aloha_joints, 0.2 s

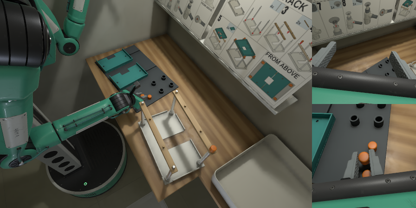R joints -29 -3 -6 111 19 -35 148, 413 -132 852, 73 30 -62, 39 -92 1, 21. L joints 15 -4 2 134 25 -93 157, 556 155 1233, 75 -45 -48, -54 -84 -6, 110. Torso joints 848. Base. Camera 137 -609 1610, 34 44 -83, 84 -54 6
[0.258, -0.066, 0.031, 2.347, 0.444, -1.627, 2.744, 1.00, -0.498, -0.053, -0.110, 1.936, 0.329, -0.605, 2.577, 0.19, 0.848, 0.000, 0.000, 0.000]

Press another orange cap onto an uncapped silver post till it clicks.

[0.258, -0.066, 0.031, 2.347, 0.443, -1.627, 2.744, 1.00, -0.505, -0.067, -0.106, 1.977, 0.316, -0.641, 2.580, 0.00, 0.848, 0.000, 0.000, 0.000]
